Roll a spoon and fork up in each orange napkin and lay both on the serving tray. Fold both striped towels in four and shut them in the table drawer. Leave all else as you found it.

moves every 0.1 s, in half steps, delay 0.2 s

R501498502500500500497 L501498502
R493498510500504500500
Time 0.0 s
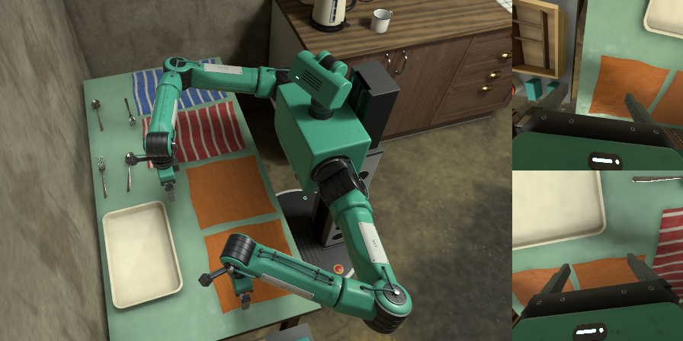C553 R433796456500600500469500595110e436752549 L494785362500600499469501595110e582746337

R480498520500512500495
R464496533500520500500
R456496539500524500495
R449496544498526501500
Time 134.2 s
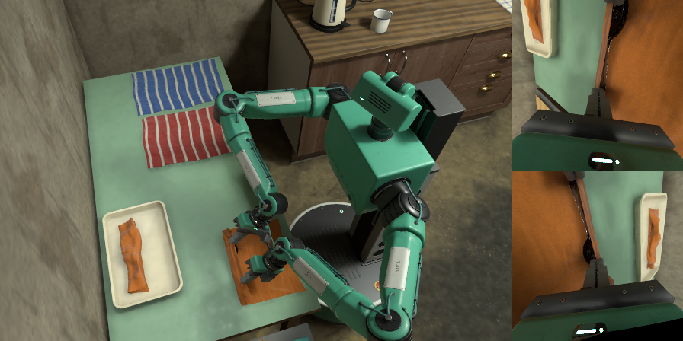C553 R488824418437575478428434479002e483757510 L497826384435575485572566521002e583750323

hold
hold
hold
hold
R502498504
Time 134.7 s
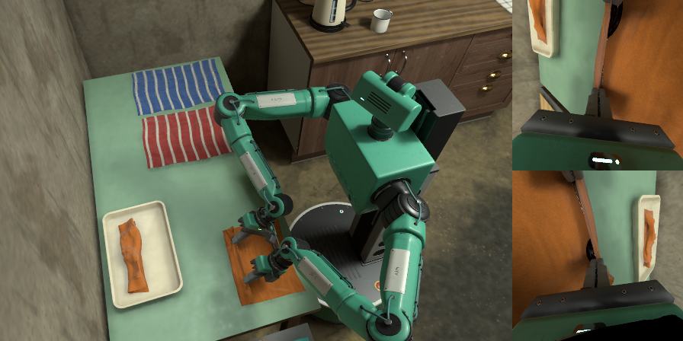C553 R489825418435572477431431479002e483758509 L498827384433572484569569520002e583752322

R500500504
hold
hold
R502498504
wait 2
R504502505 L505502502
R509504505 L508504503
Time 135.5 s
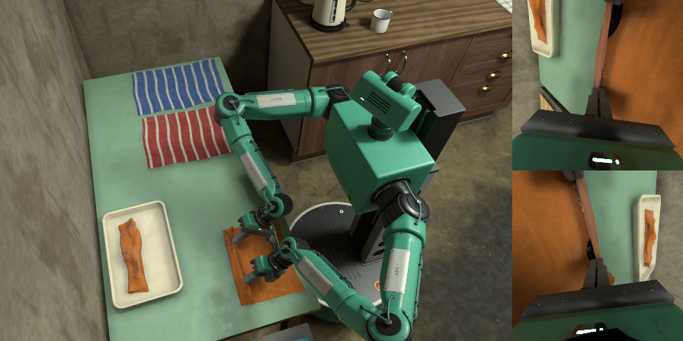C553 R489825418435572477431431479002e483758509 L498827384433572484569569520002e583752322

R511504506 L511504504
R510502507501500502510 L511504504498500501510
R507500506500500500507 L508500503500500500507
R508496503501500497508 L506496504501500497503e495490502
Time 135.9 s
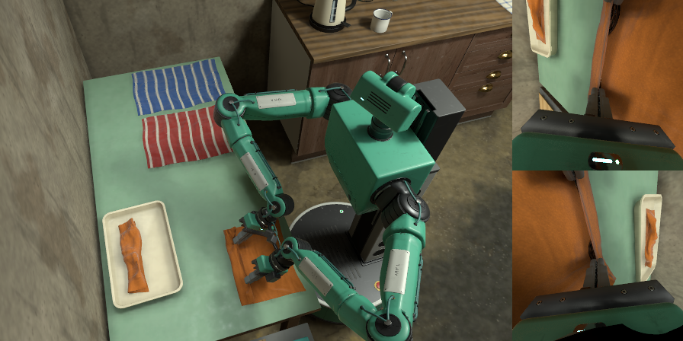C553 R490826419435572477431431479005e483759509 L499828384432572484569569520011e584753322

R508492503500500496500 L507490506500500496500
R508488503500500496500 L510488507500500496500
hold
hold
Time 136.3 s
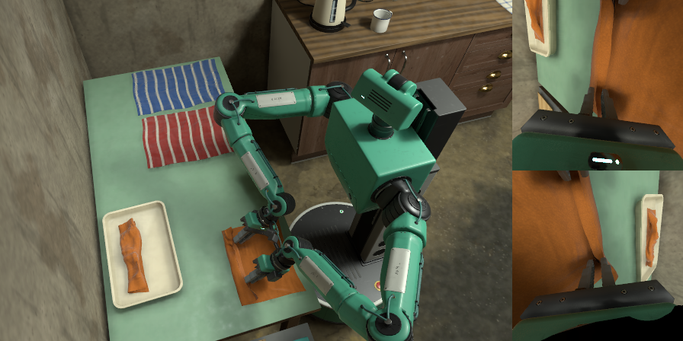C553 R492825419436574477429433479013e483757509 L501827385434574484571567521014e584751322

hold
hold
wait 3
R509488505503500488505 L509486505503500488505
R518480507507500477510 L518476507507500477510
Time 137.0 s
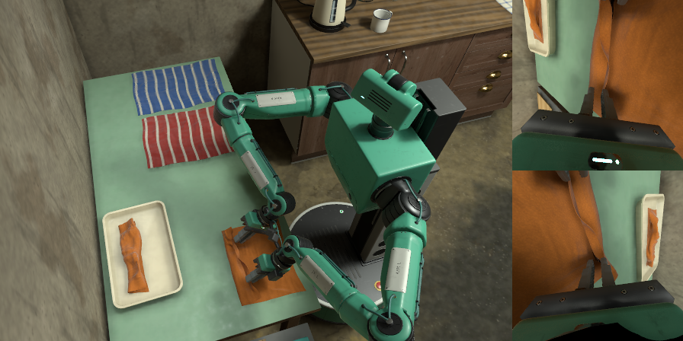C553 R492824419437574478429433479013e483757509 L501826385435574484571567521014e584751322

R525474511508500473500 L525470511508500473500
R529478511508500473500 L529474511508500473500
R532484512507500475500 L533480511507500475500
R539492514506500480500 L539486514506500480500
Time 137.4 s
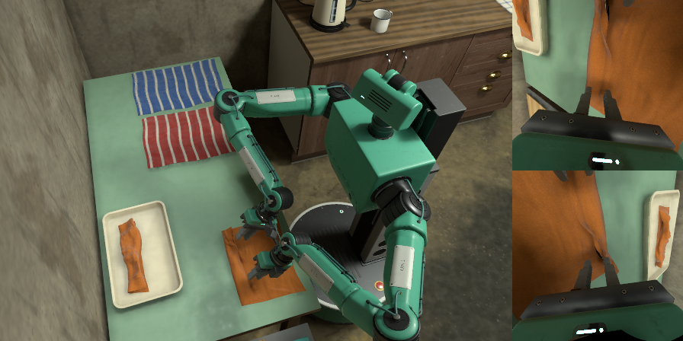C553 R496820421451585482418448476023e483756512 L505822386449585489582552524024e586744323

R546498515506500480500 L547494517506500478500
R553502516507500475500 L551498517507500475500e504482505
R556504519508502473500e497514503 L556500519508500473500
R559504520509502470500e498516501 L557498521509500470500
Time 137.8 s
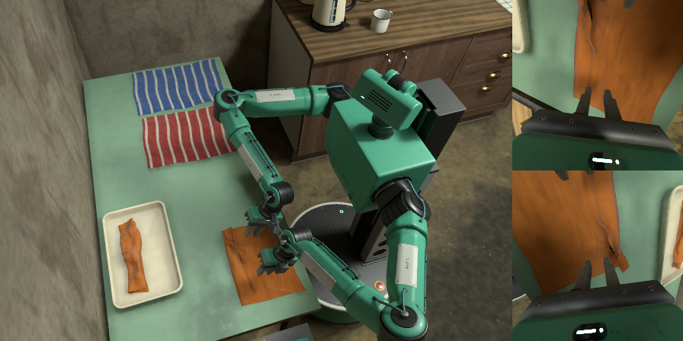C553 R505820423465593486411463473023e482758513 L514821389464593493589537526024e588741323

R558502518509500470500e498518501 L559498520509500470500
R556504517508500473500e498522501 L556498517508500473500
R548504516507500477500 L548500516507500477500
R541506515505500481500 L539504514505500481500
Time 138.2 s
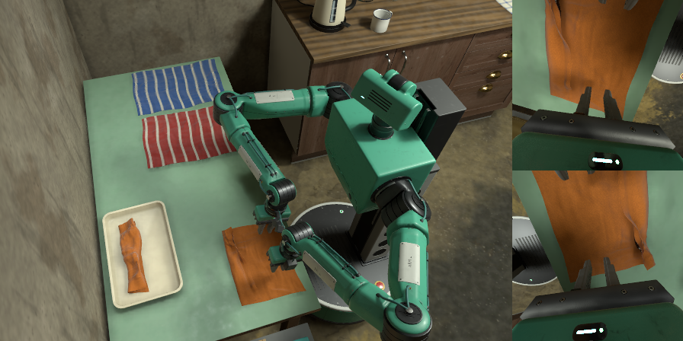C553 R517821427485599492405484472023e482761513 L526821393483599499595516528024e589739323

R531512510503500488500 L531512510502500486500
R524518509503500492500 L524518509502500490500
R520524506503500492500 L518524507501500493500
R518528505501500493500 L516526506502500495500
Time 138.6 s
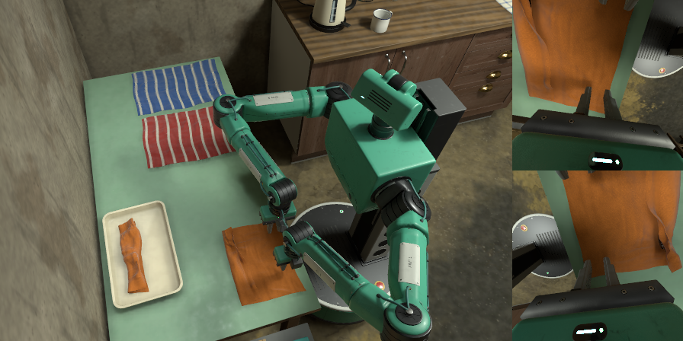C553 R524823429495600495404494472023e482765513 L533823395494600502596505528024e589740323

R516528506501500493500 L513526505502500495500
R515524504 L513524505502500495500
R510516502501500497500 L509516505
hold
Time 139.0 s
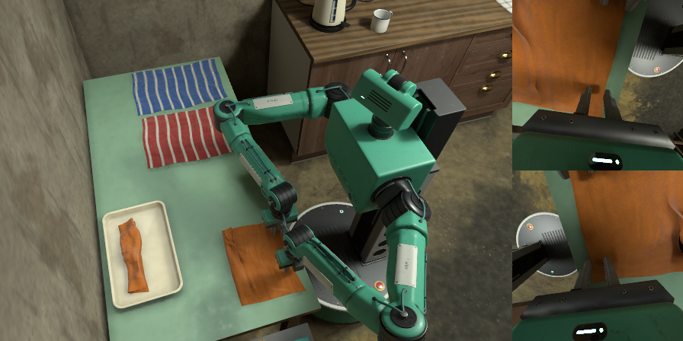C553 R527829430500600497404499472023e482770512 L536829395498600503596501528024e587743322

hold
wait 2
R499502503 L500502500
R499506503 L498506501
R498510501 L498508501
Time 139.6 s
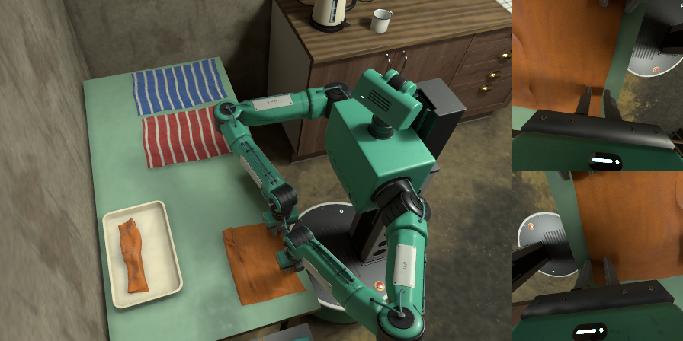C553 R527830430501600497404500472023e482770512 L536830395499600504596500528024e587743322

R498510501 L496510502
R498510501 L496510500
R498508501 L497508499
R499504503
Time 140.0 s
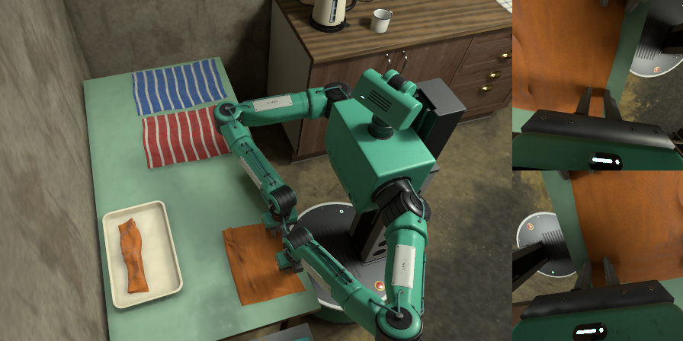C553 R527832429501600497404500472023e482771512 L535832395499600503596500528024e586744323

L501502502
hold
hold
R498504501500500500497 L499500503500500500496
R496504502500500500492 L498500501500500500492
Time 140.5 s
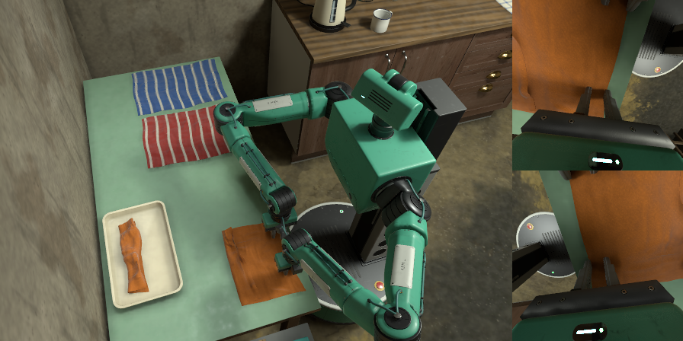C553 R526832429501600497404500472024e482772512 L535833395498600503596501528024e586745323

R496504502 L496502502
R496504502498500501495 L498500501500500500494
R496504502 L496500500
R496504502500500500497 L496500500500500500497
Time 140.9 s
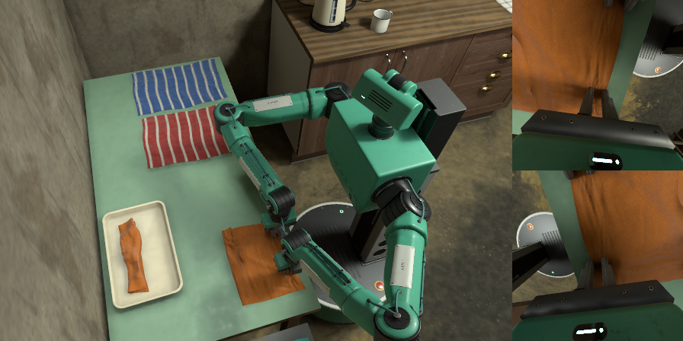C553 R526832429501600497404500472011e482772513 L534833395498600503596501528010e585745323

R496504500 L496500500
R496504500501500502497 L497500499500500500497
R496504502 L496500500
R496504502500500500497
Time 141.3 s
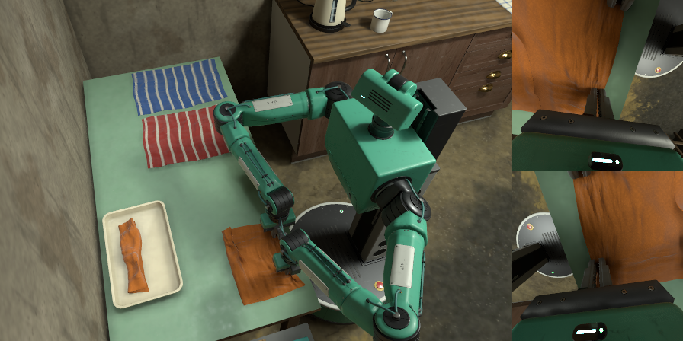C553 R525832429501600497404500472002e482772513 L533833395499600504596500528001e585745323

R495504502 L498502501e493494505
L498502501
hold
hold
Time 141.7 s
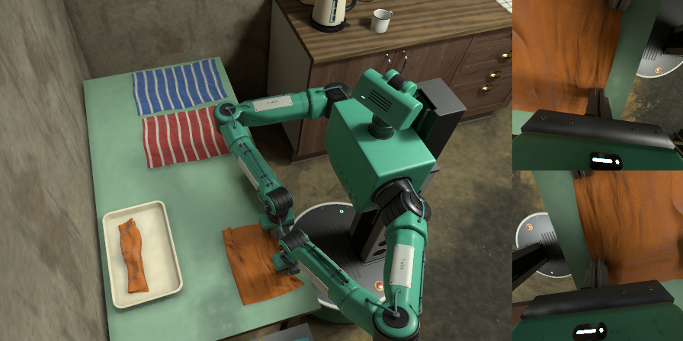C553 R524832429501600497404500472002e482772513 L533833394498600504596500528001e584744323

hold
R491482500 L492478497
R483460496e497472503 L485456496
R479442496 L481442495
R481440497 L483440496
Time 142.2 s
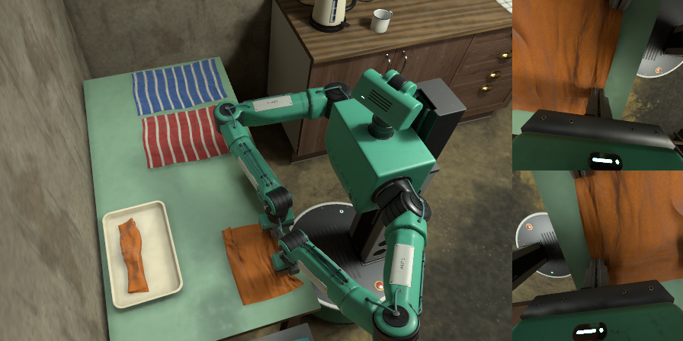C553 R523830428501600497404500472001e482770513 L531830394498600504596500529001e586742323

R479444496 L481442495
R475446493 L475446493
R473450492 L473450492499502498500e495478509
R469454494499500498500 L470454491e491478510
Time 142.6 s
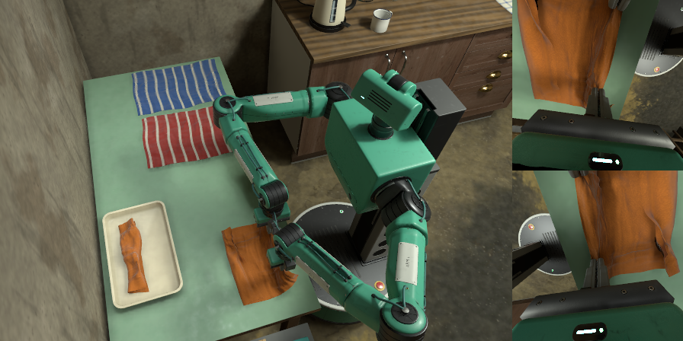C553 R518818427501600497404500472001e482763514 L527818393499600504596500529001e587738324

R466458493501500497500 L466456493501500497500e486482513
R461458491501500497500 L461458491501500497500
R458462490501500497500 L458462488500500496500
R453464488501500497500 L453466488
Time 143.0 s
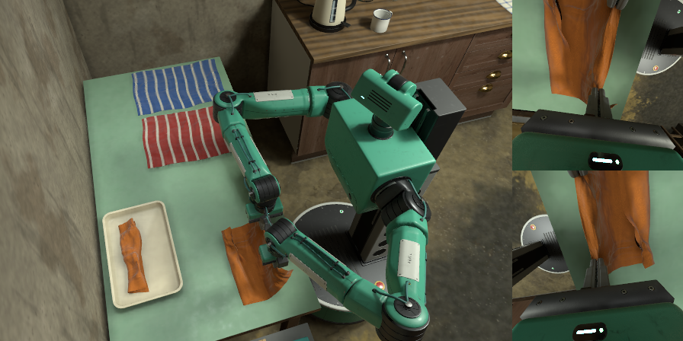C553 R511809425503600497404502472001e482759514 L520809391500600504596498528001e585734326

R449470488502500495500 L449470488500500496500
R443474486503500492500 L445476485501500493500e461492520
R438482484503500492500 L438482484503500492500e454494525
R435490483503500492500 L435488481502500490500e449498527
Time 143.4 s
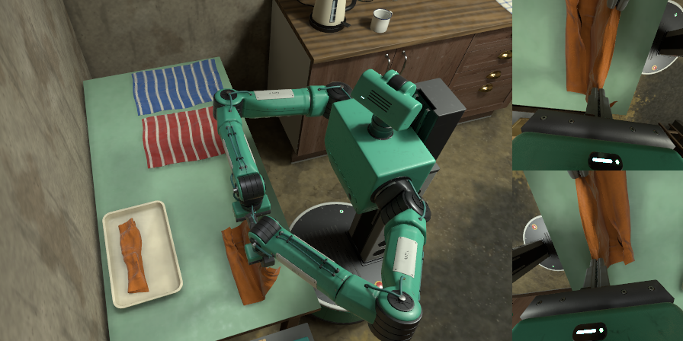C553 R501802421506600498404505472001e482757513 L510802387504600505596495528001e579733329

R434498483502500490500 L433496481502500490500e444508527
R434504483502500490500 L435504481502500490500e440514528
R438512484502500490500 L438512484502500490500e441516530
R443518486504502489500 L443518484502500490500e442518532
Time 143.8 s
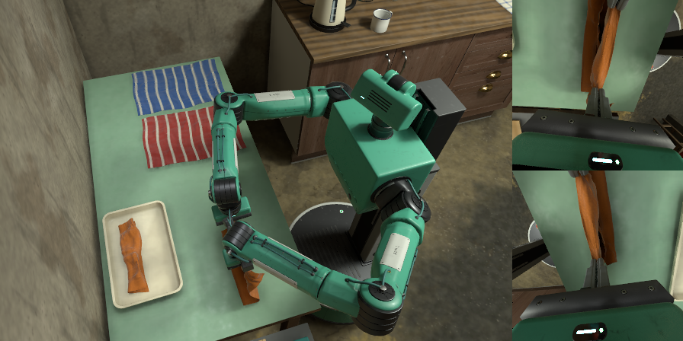C553 R487801417514599501405513472001e483759508 L496800383512599508595487528001e568733335

R449522488503500492500 L449522488502500490500
R454526490501500493500 L455526487501500493500
R461532491501500493500 L460530489501500493500
R466534493503500492500 L466532491501500493500
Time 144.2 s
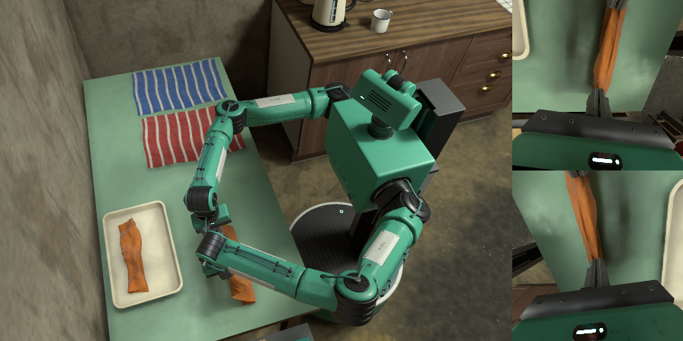C553 R475805413521598503406520472001e485762502 L484805379519598510594479527001e558737340

R471534493504500494500 L471534493501500493500
R473534494502500495500 L475534493502500495500
R477536497500500496500 L478536494500500496500e467526523
R481536497501500497500 L481538497e470524522
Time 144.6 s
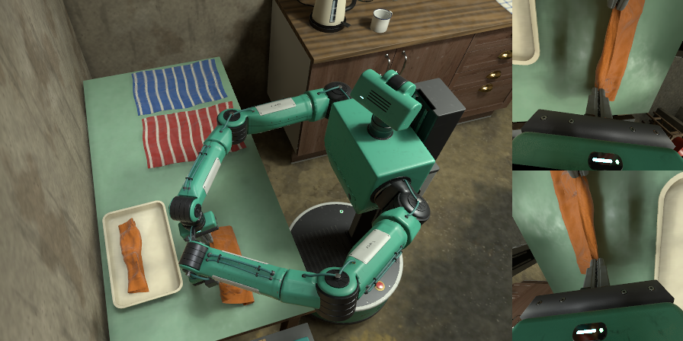C553 R468812411526596504407526473001e487766495 L477812377525596511592473527001e551744344

R484538498501500497500 L484538498499500498500e471528519
R487538499501500497500 L486540498501500497500e475532518
R488538499501500497500 L488538497501500497500
R489536500501500497500 L490536498
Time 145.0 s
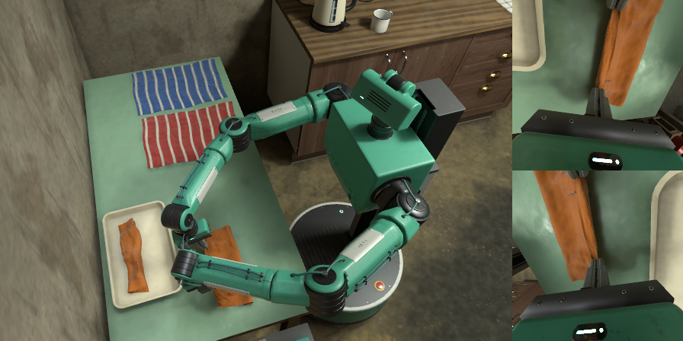C553 R463820410529596505408529473001e489771490 L472820376527596512592471527001e546748348

R494522501 L494522501499500498500
R499506503
hold
L503496501
